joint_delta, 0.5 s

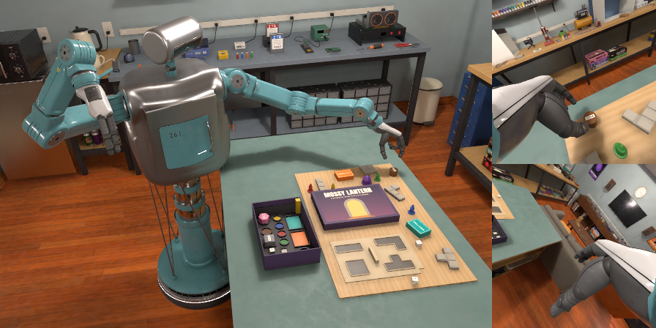R joints 114 45 -50 92 76 -115 39, 489 -287 474, 0 0 -100, 100 0 0, 96, tips 15 -12 123, 21 106 124, 4 106 125. L joints 23 58 13 63 38 -58 50, 487 725 85, 39 -14 -91, -34 -94 0, 29, tips 15 -16 124, 15 -77 125, 6 -44 74. Torso joints 309. Base. Camera 1437 -329 958, -76 33 -56, 44 90 -6

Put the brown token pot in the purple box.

L580449439391462573472491t500495500i499505500m500500500 B500500500
